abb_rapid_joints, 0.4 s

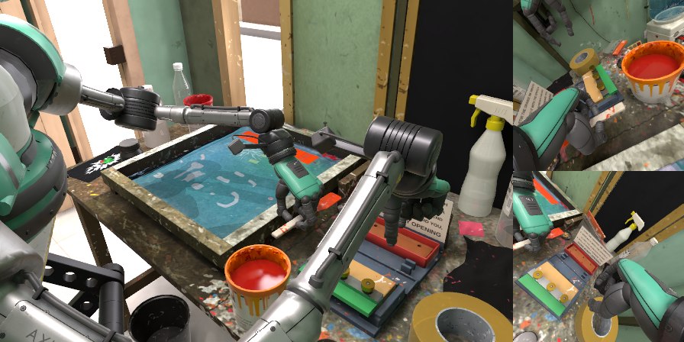R joints 59 38 -38 91 62 -75 -6, 599 -164 196, -1 1 -100, 78 62 0, 18, tips 15 23 124, 15 70 126, 6 43 74, -10 40 66, -22 39 59. L joints 56 34 -58 91 75 -62 -19, 510 36 80, -12 -6 -99, -46 89 0, 5, tips 17 -33 107, 18 -59 109, 7 -45 63, -10 -43 56, -22 -41 51. Torso joints 224. Base. Camera 277 -567 597, 22 83 -51, 95 -30 -7
T_ROB_R: MoveAbsJ [58.6,38.2,-37.9,91.4,61.9,-75.1,-5.5], vmax, fine, tool0;
T_ROB_R: g_MoveTo 18.3;
T_ROB_R: Set_thumb [15.2,23.3,124.3];
T_ROB_R: Set_index [15.3,70.1,125.7];
T_ROB_R: Set_middle [6.1,43.1,73.6];
T_ROB_R: Set_ring [-9.8,40.3,65.9];
T_ROB_R: Set_little [-21.5,38.9,59.4];
T_ROB_L: MoveAbsJ [56.2,34.4,-57.8,91.2,75.2,-61.8,-18.6], vmax, fine, tool0;
T_ROB_L: g_MoveTo 4.6;
T_ROB_L: Set_thumb [17.3,-32.5,106.8];
T_ROB_L: Set_index [18.3,-59.0,108.5];
T_ROB_L: Set_middle [6.6,-45.2,62.5];
T_ROB_L: Set_ring [-9.9,-43.0,56.1];
T_ROB_L: Set_little [-21.8,-41.4,50.6];
Set_torso [223.7];
Set_base [0.0,0.0,0.0];

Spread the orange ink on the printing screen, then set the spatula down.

T_ROB_R: Set_thumb [15.0,23.4,124.3];
T_ROB_R: Set_index [15.2,69.8,125.7];
T_ROB_R: Set_middle [5.8,43.4,74.0];
T_ROB_R: Set_ring [-9.9,40.2,65.8];
T_ROB_R: Set_little [-21.0,38.9,59.1];
T_ROB_L: MoveAbsJ [55.3,34.2,-58.0,90.5,74.8,-60.7,-19.3], vmax, fine, tool0;
T_ROB_L: g_MoveTo 0.0;
T_ROB_L: Set_thumb [18.6,-44.8,100.7];
T_ROB_L: Set_index [20.6,-47.5,101.9];
T_ROB_L: Set_ring [-10.1,-42.7,55.9];
T_ROB_L: Set_little [-21.4,-41.4,50.5];
Set_base [-0.1,0.1,0.0];
